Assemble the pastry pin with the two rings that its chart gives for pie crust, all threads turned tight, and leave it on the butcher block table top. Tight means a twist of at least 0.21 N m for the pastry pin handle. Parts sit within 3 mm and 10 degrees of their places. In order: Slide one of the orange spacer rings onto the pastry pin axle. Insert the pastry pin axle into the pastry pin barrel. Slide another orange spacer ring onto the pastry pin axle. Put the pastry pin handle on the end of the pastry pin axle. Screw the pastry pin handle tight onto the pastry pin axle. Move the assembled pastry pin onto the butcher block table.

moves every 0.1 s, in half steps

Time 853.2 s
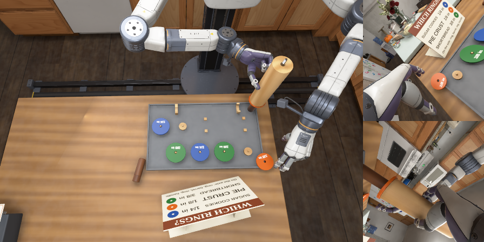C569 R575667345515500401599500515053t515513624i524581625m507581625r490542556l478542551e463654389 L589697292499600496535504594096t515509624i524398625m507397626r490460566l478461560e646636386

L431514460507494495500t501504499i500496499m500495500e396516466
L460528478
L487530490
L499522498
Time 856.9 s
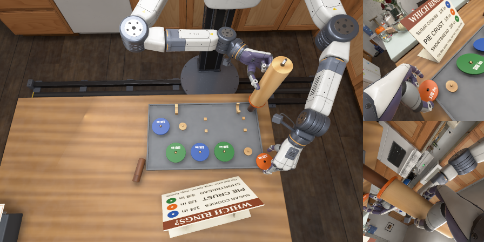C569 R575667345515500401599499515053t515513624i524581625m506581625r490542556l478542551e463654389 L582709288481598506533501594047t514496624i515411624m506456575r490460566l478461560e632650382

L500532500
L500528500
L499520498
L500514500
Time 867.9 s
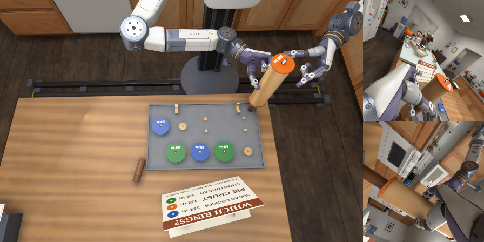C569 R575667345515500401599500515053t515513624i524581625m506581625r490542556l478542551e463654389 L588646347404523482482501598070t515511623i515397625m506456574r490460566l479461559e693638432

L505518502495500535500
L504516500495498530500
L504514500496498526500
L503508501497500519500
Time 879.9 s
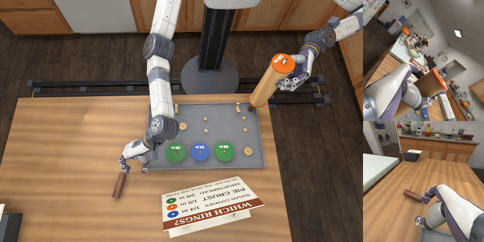C569 R459704281494585447401500511042t515518624i524575625m506575625r490540566l479539560e481671387 L576648345402500482482500598053t516486624i525419625m508419625r490457556l478458551e685664424

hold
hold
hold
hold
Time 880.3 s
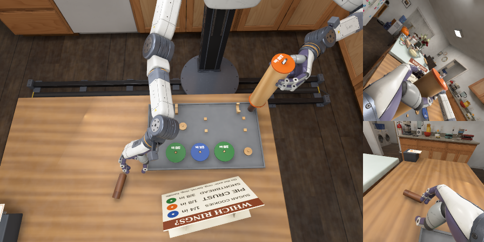C569 R459704281494585447401500511042t515518624i524575625m506575625r490540566l479539560e481671387 L576648345402500482482500598053t516486624i525419625m508419625r490457556l478458551e685664424

R482502493491498504500
R461504484480496509500
R441508479473496514500
R438510477470494515500 L499504498
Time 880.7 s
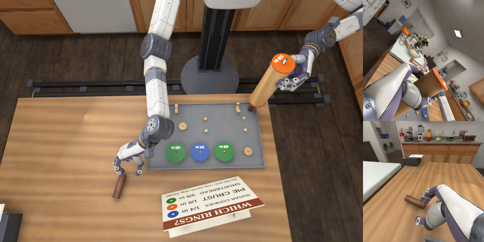C569 R453704278491578438400496509042t515518624i524575625m506575625r490540566l479539560e478674389 L577648345402500482482500598053t516486624i525419625m508419625r490457556l478458551e685664424

R448516479472496512500
R461526484478496509500
R481534491487498505500
R492542497
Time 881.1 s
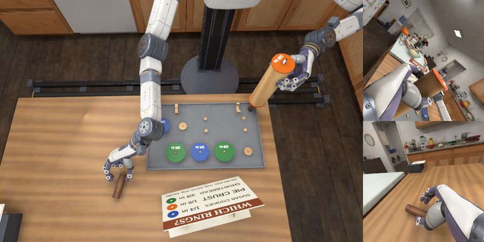C569 R444708275488567427401490507041t515518624i524575625m506575625r490540566l479539560e475676391 L577648345402500482482500598053t516486624i525419625m508419625r490457556l478458551e685664424

R499540498
R500532500
R500518500
R502510499
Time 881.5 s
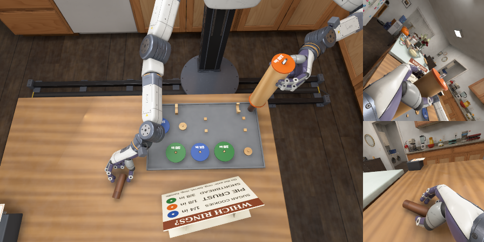C569 R444715275488567426401490507041t515518624i524575625m506575625r490540566l479539560e478677390 L577648345402500482482500598053t516486624i525419625m508419625r490457556l478458551e685664424

Lt502459487i497520497m498521495
hold
hold
Rt500505500i500495500m500496500
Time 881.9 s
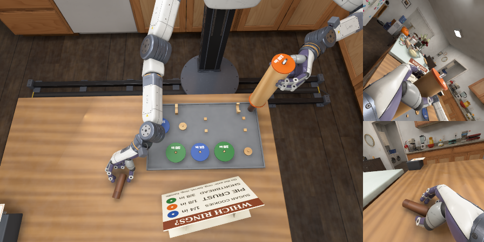C569 R444715274488567426401490507041t515518624i524575625m506575625r490540566l479539560e478677390 L577648345402500482482500598053t516486624i524418625m507418625r490457556l478458551e685664424

hold
Ri500495500m500496500
Rt500504500i500495500m500496500
Rt500504500i500495500m500496500
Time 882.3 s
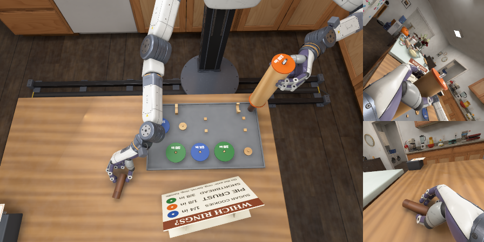C569 R444715274488567426401490507030t515524624i524568626m506570625r490540566l479539560e478677390 L577648345402500482482500598053t516485624i524418625m507418625r490457556l478458551e685665424

Ri500495500m500496500
Rt500504500i500495500m500496500
Rt500501500i500497500m500496501
Rt500499500i500500499m500496501
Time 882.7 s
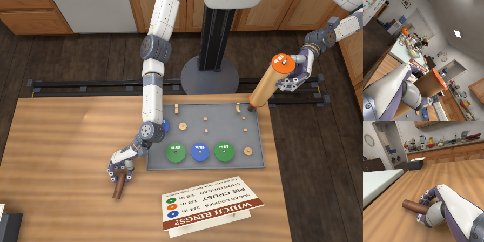C569 R444715274488567426401490507024t515525625i524565626m506565625r490540566l479539560e478677390 L577648345402500482482500598053t516485624i524418625m507418625r490457556l478458551e685665424

Ri500500499m500495500
Rt500505499i500496499m500498499
Rt501515497i499492499m500496498r500500498l500500498
Rt501520495i499490498m500494497r500500497l501500497
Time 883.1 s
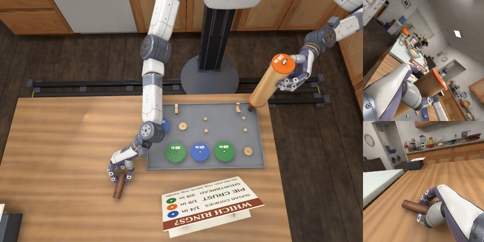C569 R444715274488567426401490507022t515527624i524563625m506564625r490540565l479539559e478677390 L577648345402500482482500598053t516485624i524418625m507418625r490457556l478458551e685665424

Rt501518496
Rt501517495i498490497m500492496r500500497l501501497
Rt502517495m499491496r500500497
Rt502518495l500500498
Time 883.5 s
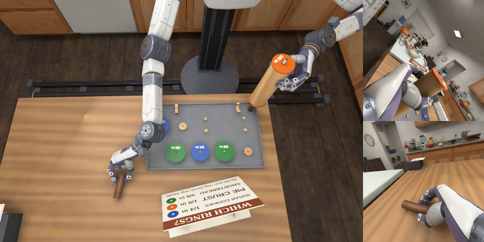C569 R444715274488566426401490507021t515527624i524563626m506564625r490540561l479540555e478677390 L577648345402500482482500598053t516485624i524418625m507418625r490457556l478458551e685665424

Rr500500497l500500498
Ri499489497l500500498
R500500500t502519494r500501497l500501498
R503484501m500490496l500501498
R508464503t502520494i498489496r500501498l500501498e481502510
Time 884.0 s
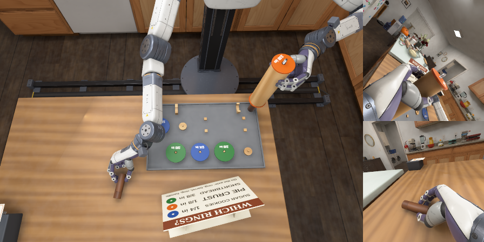C569 R444714275488567426401490507020t515528624i525563626m506564625r490541558l479540553e477677390 L577648345402500482482500598053t516485624i524418625m507418625r490457556l478458551e685665424

R517448508502496504500e468504516 Lt501460487
R526442515503492507500t502521494i497488496r499501499l500501499
R540444522506484515500t503522493m500489496r499501499
R552446526509478520500t503523493
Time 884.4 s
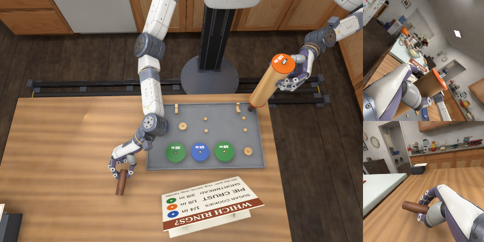C569 R449703278488567427401485502020t515528624i524563626m506564625r490542557l478541551e471679395 L576648345402500482482500598053t516485624i524418625m507418626r490457556l478458551e685664424

R559448531510474524500i498487496r500501499
R562450532511472526500
R564450533512470528500
R564450532512470528500e466496517
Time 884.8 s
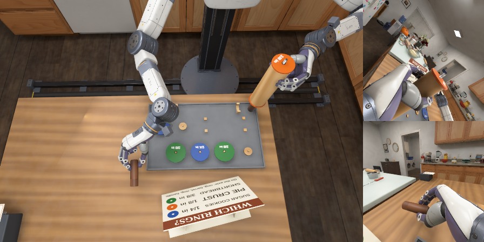C569 R462693284490571430407468482020t515528624i524562626m506564626r490542556l478542551e464682400 L576648345402500482482500598053t516485624i524418625m507418626r490457556l478458551e685664424

R564450532511470526500e467488514
R564450532511470526500
R564448533511470526500
R562450534512472528500
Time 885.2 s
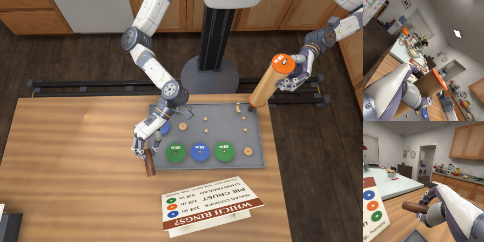C569 R475683291490574434420454461020t515528624i524562626m506564626r490542556l478542551e458680402 L576648345402500482482500598053t516485624i524418625m507418626r490457556l478458551e685664424

R564448532511470526500
R564450532511470526500
R564450532513472525500e486472493
R564450533514472527500e489470489
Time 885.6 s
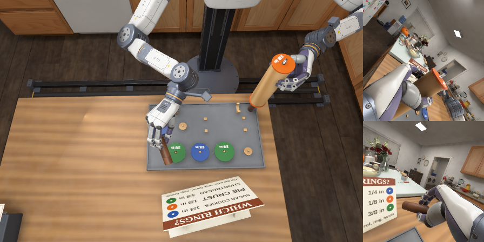C569 R488673298489578438439445442020t515528624i524562626m506564626r490542556l478542551e455676402 L576648345402500482482500598053t516485624i524418625m507418626r490457556l478458551e685664424

R564448532512470528500e493470488
R564450532511470526500e496468486
R564446532511470526500
R564448533511472526500
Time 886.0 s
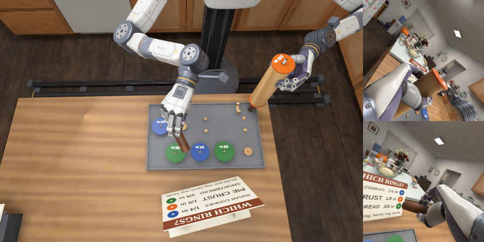C569 R500662305486580442464441428020t515528624i524562626m506564626r490542556l478542551e454669399 L576648345402500482482500598053t516485624i524418625m507418626r490457556l478458551e685664424

R564448533511472526500
R564448533511472526500
R564444532511470526500
R564444533512470528500
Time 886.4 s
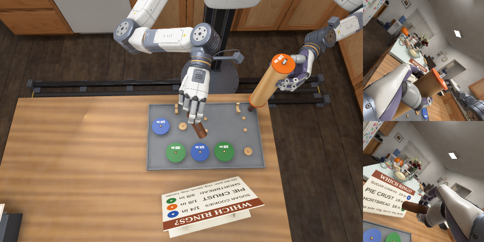C569 R513651312482582445490443419020t515528624i524562626m506564626r490542556l478542551e457662394 L577648345402500482482500598053t516485624i524418625m507418626r490457556l478458551e685664424

R566444533512470528500e522446471
R564444533511472526500t504522493i498487495m499489495r500501500
R566442533511472526500
R564442533511472526500
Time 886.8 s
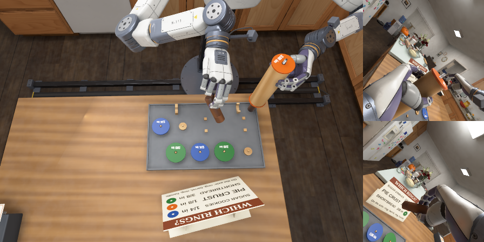C569 R526640319477582447517450415020t515527624i524562626m506563625r490543556l478542551e463652388 L576648345402500482482500598053t516485624i524418625m507418626r490457556l478458551e685665424

R566442533512472528500
R564440533511472526500
R566438533511470526500
R564438533511470526500 Lt500460488i499521497m499522494
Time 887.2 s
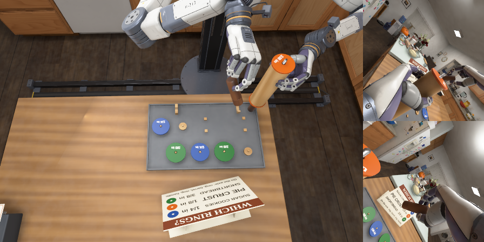C569 R539628326472581449542462418020t516527624i524562625m506563625r490543556l478542551e472640383 L576648345402500482482500598053t516485624i524418625m507418626r490457556l478458551e685665424

R564438533511472526500
R564438533511472526500
R566438533511472526500
R566440533509470527500e556428500
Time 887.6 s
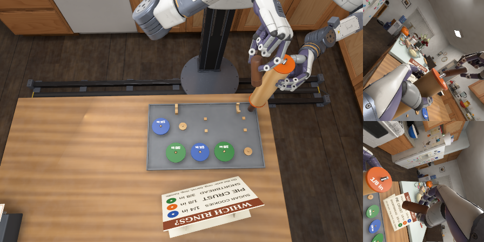C569 R552615333468580449563478426020t516527624i524562625m506563625r490543556l478542551e484627381 L576648345402500482482500598053t516486624i525418625m507418625r490457556l478458551e685665424

R567450534509470527500e545420509
R565462535511472526500e540412518
R568482536511472526500e537422521
R568500536510472524500e537434521 L501504497499498498500
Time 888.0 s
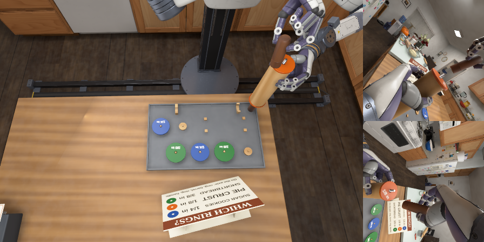C569 R565607340463577448580497439020t516527624i524562625m506563625r490543556l478542551e493610384 L576648345402500482482500598053t516486624i525418625m507418625r490457556l478458551e685664424

R559512531509478520500e534462514
R545514524506482515500e533482506
R528512514504488509500 L499504498
R513506505
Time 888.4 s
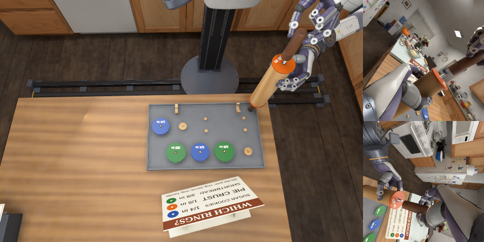C569 R575609346461575446586510451020t516527624i524562625m506563625r490543556l478542551e499605385 L577648345402500481481500598053t516486624i525418625m507418625r490457556l478458551e685665424

R504502500t502523493m500490496
hold
hold
hold
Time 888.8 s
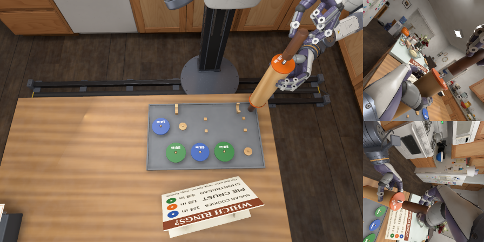C569 R576609346461575446587510451020t515527624i524562625m506563625r490543556l478542551e500605385 L577648345402501481481500598053t516486624i525418625m507418625r490457556l478458551e685665424

hold
hold
R503506497504500498500
R505512496506500498500
R505512496506500498500
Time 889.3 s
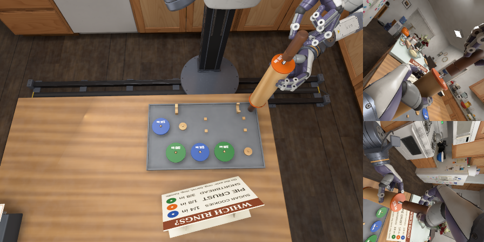C569 R576611346462576448587510451020t515527624i524562625m506563625r490543556l478542551e500605385 L576648345402501481481500598053t516486624i525418625m507418625r490457556l478458551e685665424

R503508497
R502508499
R502514499
R499518498
